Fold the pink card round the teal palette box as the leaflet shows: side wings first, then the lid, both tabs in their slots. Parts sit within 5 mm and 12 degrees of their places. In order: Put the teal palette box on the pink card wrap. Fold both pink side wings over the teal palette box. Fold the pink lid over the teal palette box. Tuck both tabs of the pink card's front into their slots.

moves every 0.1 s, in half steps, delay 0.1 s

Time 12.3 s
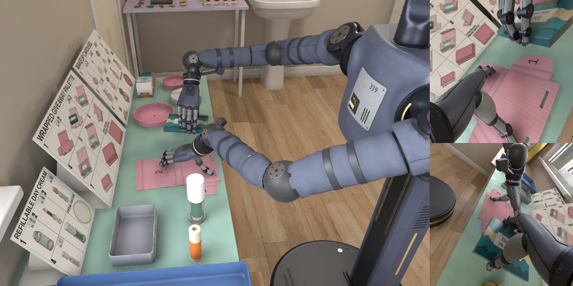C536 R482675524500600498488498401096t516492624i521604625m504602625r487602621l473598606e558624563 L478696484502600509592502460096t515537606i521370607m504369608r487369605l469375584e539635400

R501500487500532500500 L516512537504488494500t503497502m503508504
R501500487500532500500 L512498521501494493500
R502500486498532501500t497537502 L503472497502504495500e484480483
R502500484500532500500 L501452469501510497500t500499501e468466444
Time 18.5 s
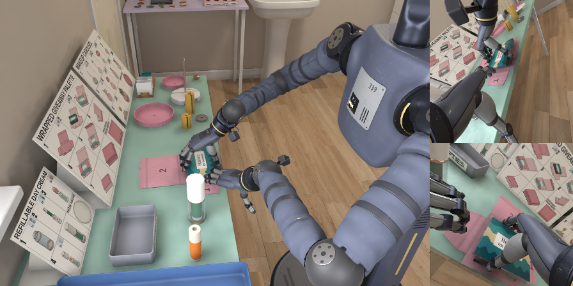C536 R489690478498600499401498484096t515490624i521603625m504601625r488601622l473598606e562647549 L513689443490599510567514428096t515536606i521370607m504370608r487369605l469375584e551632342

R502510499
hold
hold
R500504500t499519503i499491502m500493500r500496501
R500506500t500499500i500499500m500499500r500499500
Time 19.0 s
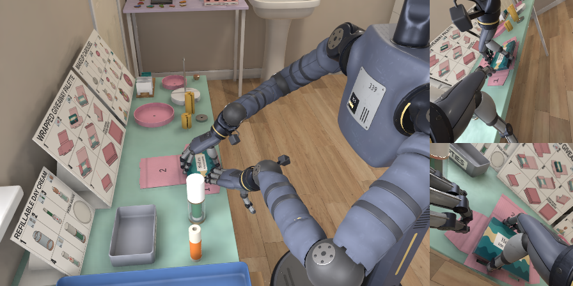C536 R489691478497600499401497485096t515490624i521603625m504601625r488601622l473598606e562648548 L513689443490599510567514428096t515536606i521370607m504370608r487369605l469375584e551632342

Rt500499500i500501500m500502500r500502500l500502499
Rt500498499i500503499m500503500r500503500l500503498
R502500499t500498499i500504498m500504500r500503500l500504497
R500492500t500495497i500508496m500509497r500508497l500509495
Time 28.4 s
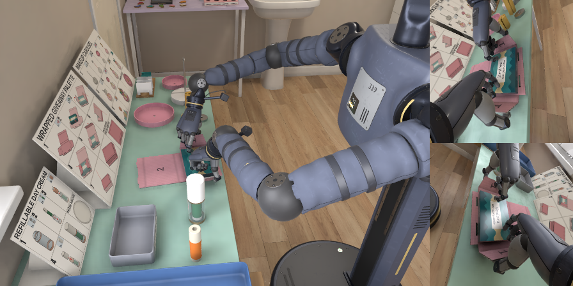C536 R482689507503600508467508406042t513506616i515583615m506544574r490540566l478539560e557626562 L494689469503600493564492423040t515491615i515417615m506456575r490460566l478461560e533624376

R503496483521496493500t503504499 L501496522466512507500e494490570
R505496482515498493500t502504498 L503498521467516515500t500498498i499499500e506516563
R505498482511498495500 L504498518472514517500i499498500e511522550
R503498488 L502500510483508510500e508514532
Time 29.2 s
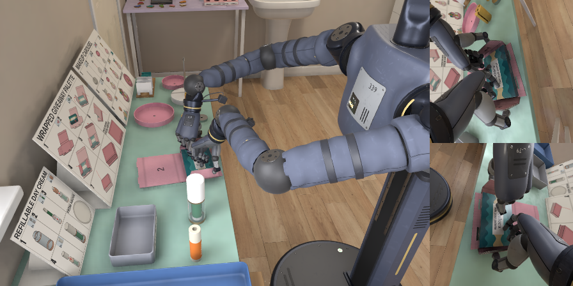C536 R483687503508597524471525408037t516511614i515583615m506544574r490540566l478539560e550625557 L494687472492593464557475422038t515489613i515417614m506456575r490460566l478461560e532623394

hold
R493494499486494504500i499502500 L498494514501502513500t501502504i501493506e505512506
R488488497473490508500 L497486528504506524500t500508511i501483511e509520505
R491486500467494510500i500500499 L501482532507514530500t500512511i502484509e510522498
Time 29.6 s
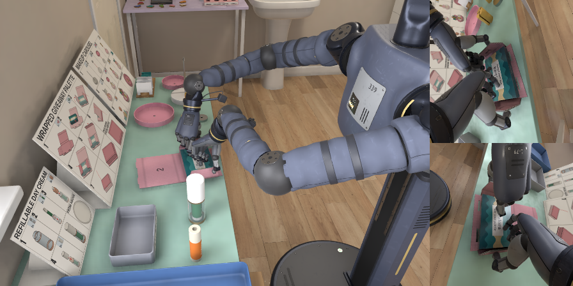C536 R482687503505598517473518405038t515511613i515584615m506544574r490540566l478539560e550625557 L494686474486593466557479421044t515493616i515413619m506456575r490460566l478461560e533624394

R497486499465498509500t500501500i500499500 L504484529509520531500t502507506i503493504e513530490
R501488497465500509500 L505486526509522531500t503500502i500502501e512528484
R502488495467500508500 L508492523509522529500t503497500e514532483
R500488496467504508500 L510494517510524528500i498501499e518538477
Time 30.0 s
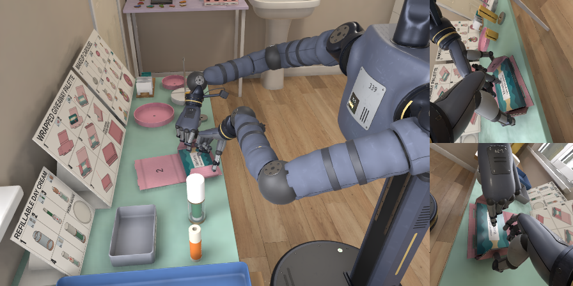C536 R482684501497599488475488404038t515511614i514583615m506544574r490540566l478539560e557628561 L494683481459588477546498411060t515504625i516402626m506456575r490460566l478461560e536631392

R500490496469508509500 L510494513511526530500e517534468
R499496492481510506500t501500500 L514494511511526530500e523538468
R499500487494508501500 L515498509509526529500i500499500e525540472
R499504487502506499500 L513500510506526528500e519528474
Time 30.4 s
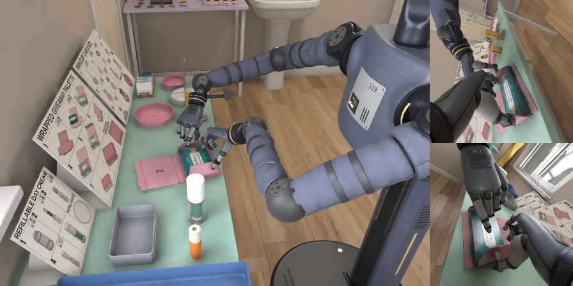C536 R481682499492596474470473408038t515510614i514583615m506544574r490540566l478539560e561629562 L496681484438578493527513405061t516505624i515402625m506456575r490460566l478461560e540639385

R501506487 L513504510504526529500t501497501
R501506488504500498500t500501500 L511508510500524529500
R501510487504500498500 L509514511495518524500t500497501
R501512487504500498500 L500518511492506517500
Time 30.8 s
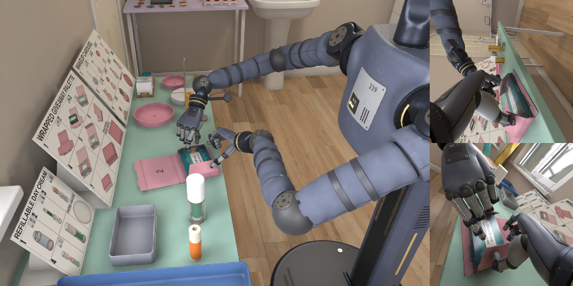C536 R481683497492597477469476408038t515510614i514583615m506544574r490540566l478539560e561630562 L498682487423564504508516402061t515505624i515402625m506456575r490460566l478461560e543642382

R501514488504500498500 L494520511489496509500
R500514491504500498500 L488520512486486502500e510514542
R499514492504500498500 L485522511486482498500e519522548
R499510492 L486522508488480497500t503496501e526526548
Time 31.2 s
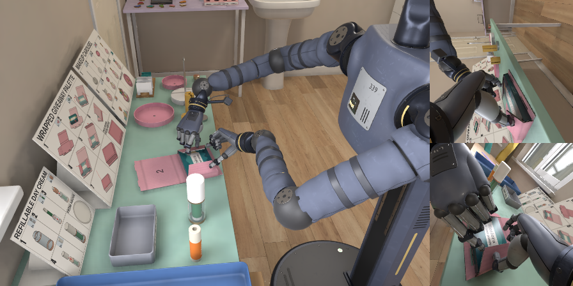C536 R482685495493598480469479407038t515510614i514583615m506544574r490540566l478539560e560630561 L497685489421561494513508401062t514505624i515402625m506456575r490460566l478461560e544644388

R499506494 L489520505488482497500e526526543
R498504496 L492514501492490497500e518516525
hold
Lt505497501
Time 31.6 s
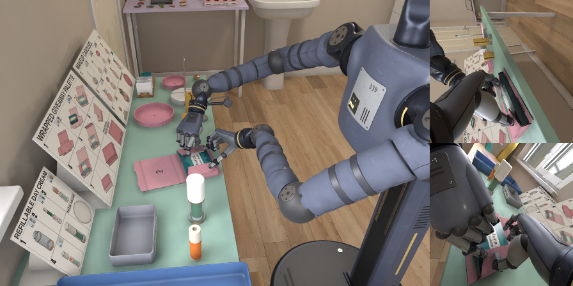C536 R481686494494598480469479407038t515511614i514583615m506544574r490540566l478539560e559631560 L495687490423561482522500403061t513504624i514401625m506456575r490460566l478461560e548648396

Rt500499500 Li501501500
Lt506497501
Li502501501
Li502501501
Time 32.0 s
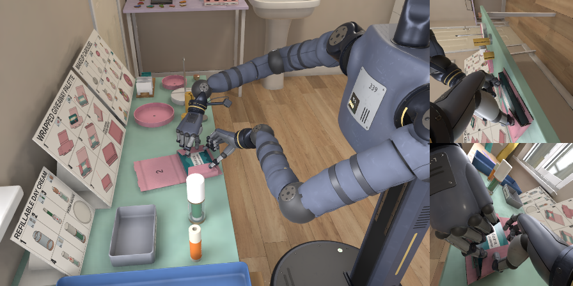C536 R481686494493598480469479407038t515510614i514583615m506544574r490540566l478539560e559631560 L495687490423561482522500403061t514504625i514401625m506456575r490460566l478461560e548648396

Lt506497501
R498502501
Lt506498500i501501500
hold
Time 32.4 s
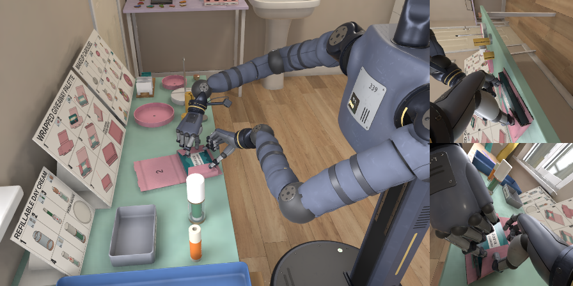C536 R481687494493598480469479407039t515510614i514583615m506544574r490540566l478539560e559631560 L495687490423561482522500403060t514504625i515401626m506456575r490460566l478461560e548648396

Lt506498500
Rt501506493i502495492 L492508497i501502500
L482506499499500498500t507498501
R489488496502502499500i501496495 L478506501
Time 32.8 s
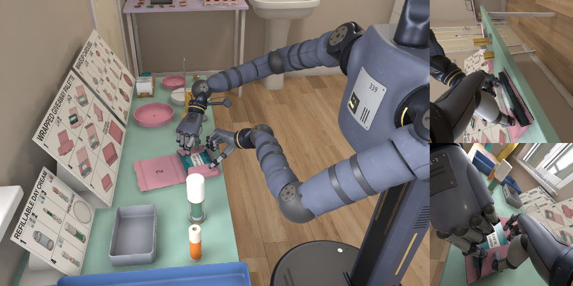C536 R481687494493598480469479407033t516514610i516579610m506544574r490540566l478539560e559631560 L495687490423561483522500402062t515505624i515402625m506456575r490460566l478461560e548648396

R469468490501506497500t500504498i500496499 L484508498502500499500
R456466480505514496500t500501500i500499500l500500499 L492510497t504495501
R450488476509524491500t500501500i500499500m500500499r500500499 L494512496
R449504475510532489500t500501500i500499500m500500501r499500500 L494514496499500498500t503495501i501500501
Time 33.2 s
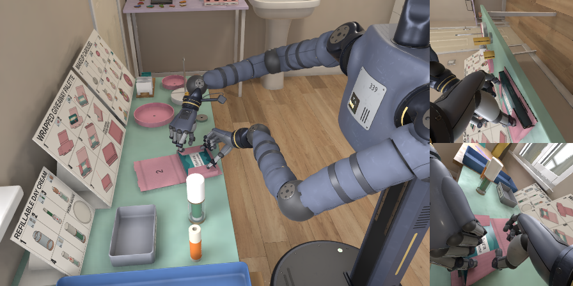C536 R475681491495598483461483409027t516517607i516576607m506544574r490540566l478539559e555630558 L493687491423561483522500402062t516506624i515403625m506456575r490460566l478461560e548647397

R449510475510534489500m500500499 Lt504495501
R449512475511534491500t500501500m500500501r500500501l501500500 L496514495i502499500
R449512475511534491500m500500499r500501500 L496516495t505494501
R448510473511532491500i500499500m500500501
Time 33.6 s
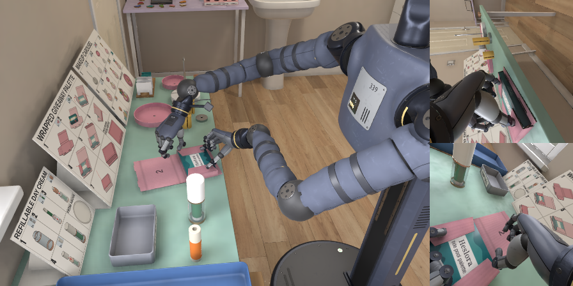C536 R464683486500600492439494421026t516518607i516575607m506544574r490540566l479539559e546630551 L493687491423561483522500402062t514506624i514403625m506456575r490460566l478461560e548647397

R448512473511532491500 L494518496
R447512475510534489500r500500501e455492448
R448512477512534488500 Lt507494502i503499501
R447512475513534490500
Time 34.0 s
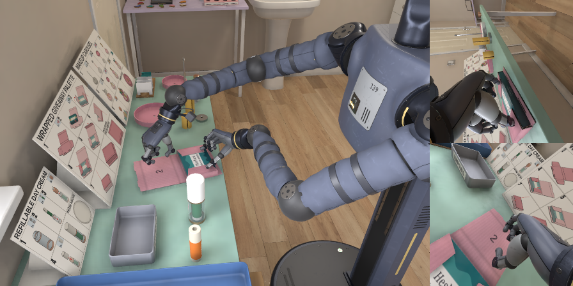C536 R453685481507600499421505439025t516519607i516574607m506544575r490540566l479539559e536629540 L493688491423561483522500402062t513506624i514402625m506456575r490460566l478461560e548648397

R447514475511534491500
R448518477511532491500 Lt506495501i503498500
R453528477511530491500 Lt503498501i502499500m500500499l501500499
R466536482508522494500 Lt502498501i501499500m500500498r500500499
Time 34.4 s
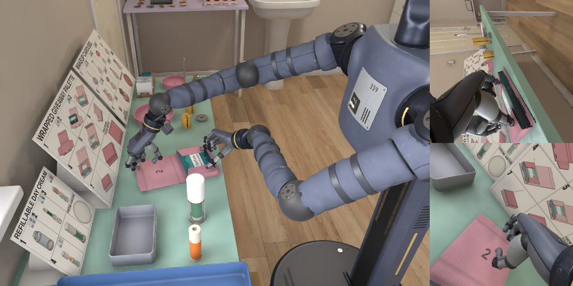C536 R442689475517598505408518464025t516519607i516574607m506544575r490540566l479539559e525627519 L493688491423561483522500402061t513505624i514403626m506456574r490460566l479461560e548648397

R483544492 Ll500500498
R495538502502502499500 L494516496499500498500l500500499
R499520503
hold
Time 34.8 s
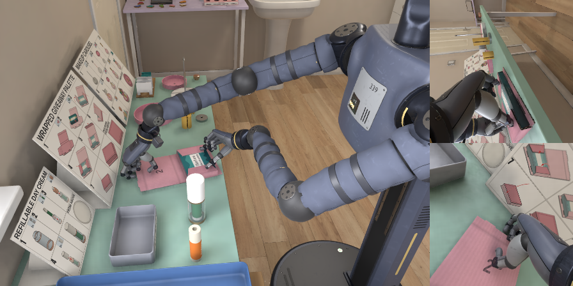C536 R440695474518598506407519468025t516519607i516574607m506544575r490540566l479539559e524628513 L493688491423561483521501402061t511506624i512403626m506456573r490460565l479461558e548648397

hold
Ri500501501
R501506502
R506506504
R509506505
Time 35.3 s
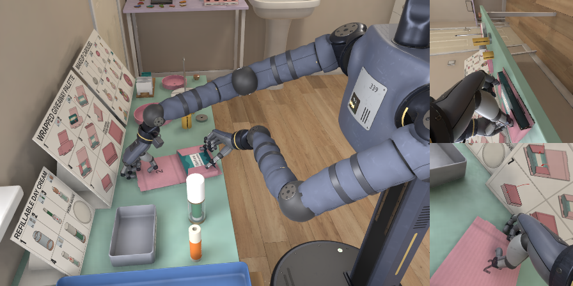C536 R440695474518598506407519468025t516519607i516574607m506544575r490540566l479539559e524628513 L493688491422561484521501402061t511506624i512403626m506456573r490460565l479461558e548648397

R510506507
R507504506
R504502505
R503496503
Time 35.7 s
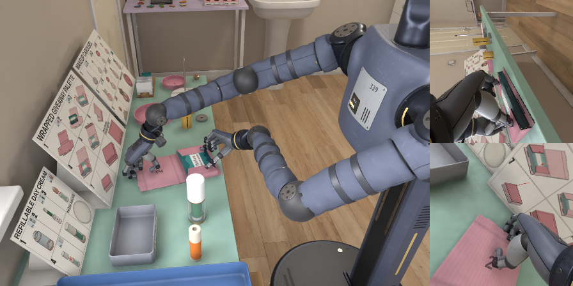C536 R442695475518598506407519468026t516519607i516576608m506544575r490540566l479539559e525629516 L493688491422561484521501402061t511506624i512403626m506456573r490460565l479461558e548648397

R502486504500502496500
R502474504501502493500i500496499
R506462504504500489500i500495499
R511450506506500484500
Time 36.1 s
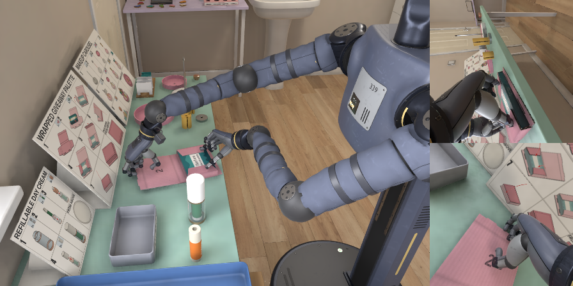C536 R443692475520598507407521469027t516519607i516578609m506544575r490540566l479539559e525627517 L493688491423561484521501402061t511506624i512403626m506456573r490460565l479461558e548648397

R517438510507500477500i501493498
R528430514509500472500e482454499
R540428517510500469500i501492498e485454505
R525454511505500478500i501492499
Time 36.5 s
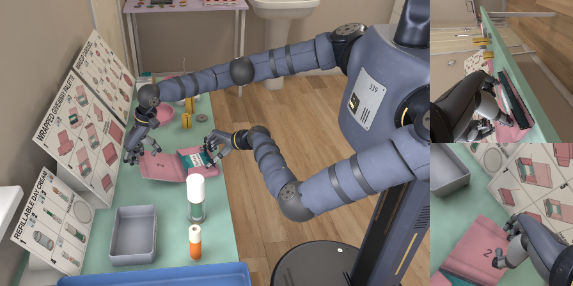C536 R447676476536592512412538471027t516519607i516578607m506544575r490540566l479539559e521617517 L493688491423561484521501402061t511506624i512403626m506456573r490460565l479461558e548648397

R481500497499500498500i501492499
R457534486496500511500
R460548485495500513500i500498500
R469554490497500512500i499503501
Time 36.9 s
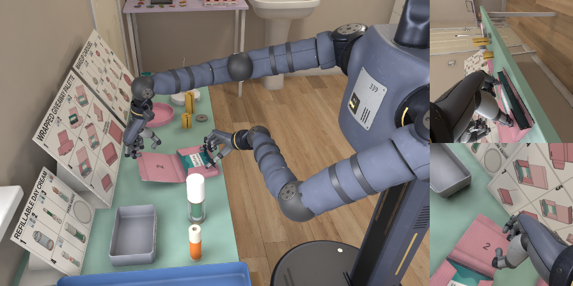C536 R444676476537592512413539471023t516519607i517570606m506544575r490540566l479539559e519617510 L493688491422561484521501402061t510505624i512402626m506456573r490460565l479461558e548648397

R475556494497500512500i499504501
R483562497495500513500i499504501 L496512495
R494574501494500516500
R502564504495500513500i500501500
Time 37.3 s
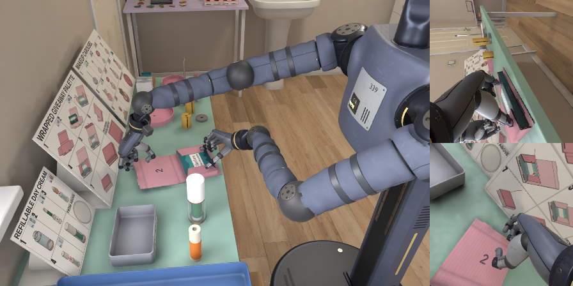C536 R440687474529595510410531470025t516519607i516573607m506544575r490540566l479539559e520621507 L493688491422561484521501402061t510505625i512402626m506456573r490460565l479461558e548648397

R501532502497500508500
hold
hold
hold
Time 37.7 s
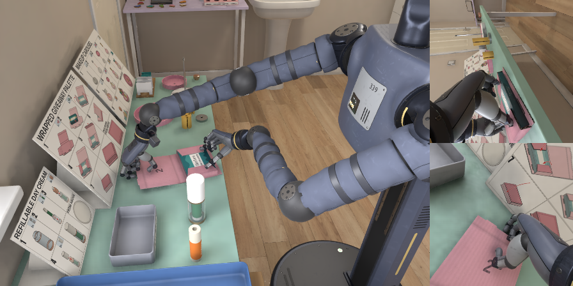C536 R440695474523597507408524469025t516519607i516574607m506544575r490540566l479539559e523626510 L493688491422561484521501402061t510505625i512402626m506456573r490460565l479461558e548648397

Ri500501501
R501502502
R511502506502500495500
R520496511505500487500 L496510495
R515478509506500484500
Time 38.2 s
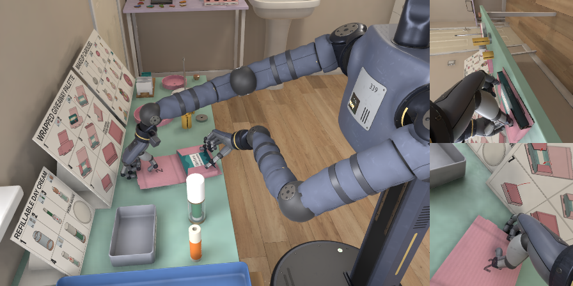C536 R441695475524597508408525469025t516519607i516575608m506544575r490540566l479539559e523627511 L493688491423561484521501402061t510505625i512402626m506456573r490460565l479461558e548648397

R508454503505500482500
R510434502507500477500
R516424506509500472500
R526420510510500469500
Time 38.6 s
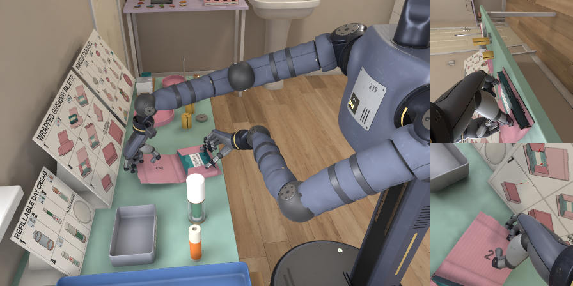C536 R445683476540591513414542471026t516519607i516576608m506544575r490540566l479539559e519618507 L493688491423561483521500402061t511505625i512402626m506456573r490460565l479461558e548648397

R536422512510500469500i500498499 L496510495498500501500
R549426517510500469500e493462514 L497512497496500511500
R559434520509500472500e498472534 L499512498496498520500
R568446524509500476500i500498499 L501512497494498525500e523522507
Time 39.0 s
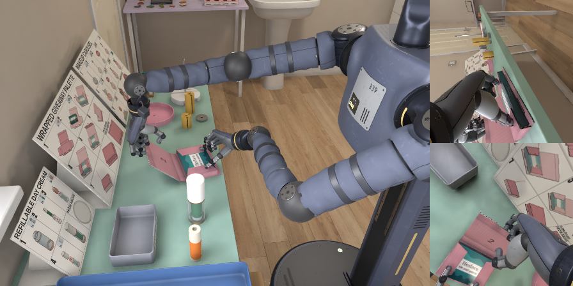C536 R454668479557580519424559475026t516519607i516576608m506544575r490540566l479539559e517612508 L492688491420558483521500402061t511505625i513402626m506456573r490460565l479461558e549649397

R573458526506500480500 L501512497492500526500e531528506
R578474527505500482500i500498499 L501510497494500525500e529526507
R576488527504498485500i500498499 L501510497494498527500e530524508
R571506527502496490500i500498499e525510566 L501510497493498527500r500500499e531526510
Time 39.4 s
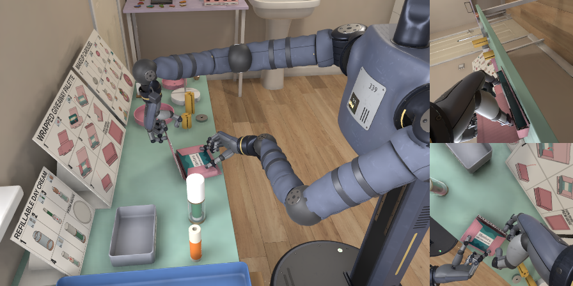C536 R470658484567570523433571478025t516519607i516575607m506544575r490540566l479539559e520612521 L493688491411541481521500402061t512504625i513402626m506456573r490460565l479461558e554653399

R566522525502492495500e528508562 L501510497493500527500t503500500
R558534522500484496500e526514550 L502512499494500527500e507502510
R548540518498476496500 L502510499494498525500e495492513
R539534518499472498500i499500501 L501508497496498515500e493494510
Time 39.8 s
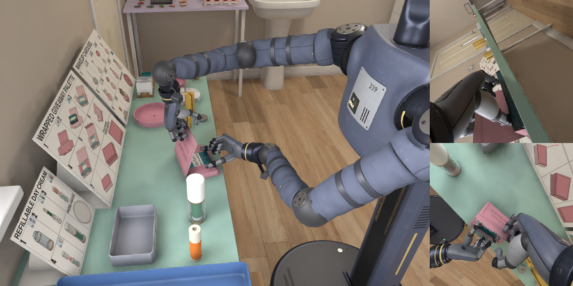C536 R484662490568567528438574475024t516519607i517572606m506544575r490540566l479539559e526614534 L493689491404521480521500402061t511504625i513401626m506456573r490460564l479461558e558656401

R533526516500474500500i499501501
R533528514499482503500i499501502
R533534514496492506500i499502502
R527532512494498507500
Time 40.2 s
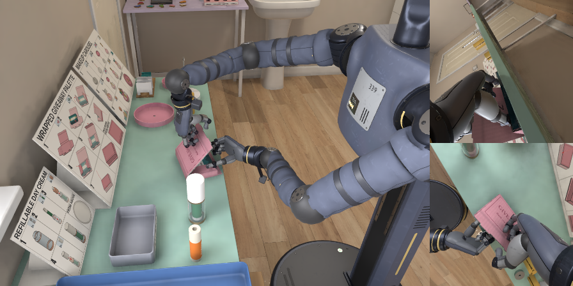C536 R491668493562568540443574463024t516519607i517573607m506544575r490540566l479539559e531617540 L493689491403514479521500402060t511504625i513401626m506456573r490460564l479461558e557656402

R519526509494500507500i499502501
R511516504
hold
hold
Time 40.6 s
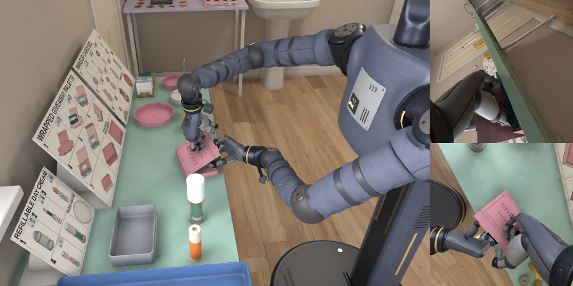C536 R496674495558572538440569460025t516519607i516575608m506544575r490540566l479539559e536620546 L493689491403514479521500402060t511504625i513401626m506456573r490460564l479461558e557656402

R500502500
R501502502500498500500 L502504499
R500504504499492503500 L515496500t504502500i502498500e512510497
R500506509496486506500 L531488501t504506499i502495499m500500501r500500501l500500501e518516492
R500506511494486507500 L545490497500498496500t503508498i501493498r500500502e528524485
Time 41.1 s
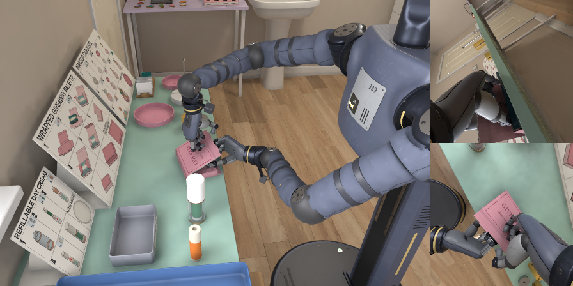C536 R496674496555573540441568457025t516519607i516574608m506544575r490540566l479539559e537619547 L495688491403514479521500402062t512505625i514401626m506456573r490460564l479461558e559657401

R502506510496488506500 L553492492501498493500m500500501e540532482
R502506510495490504500 L556494488502498490500m500500501e546534480
R501510508495490504500 L554494484502496490500
R506522513493488508500i499501500 L556488473504492485500
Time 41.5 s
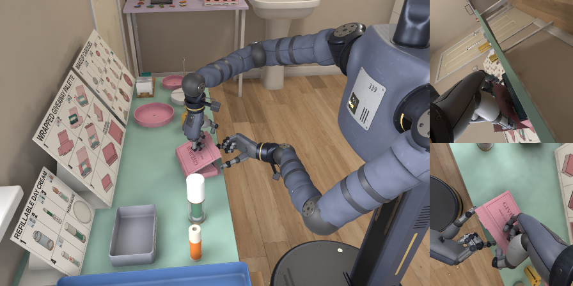C536 R495676498548577541442564449025t516519607i516575608m506544575r490540566l479539559e539620550 L507686489405520478523500403072t515512623i515394624m506456574r490460566l479461559e568664397

R510536517490486511500 L554484458505488476500
R512540517488484512500 L535482445506490469500
R509540516488486512500 L507480438507494466500
R504534509488492512500 L468486438507500466500e469484440
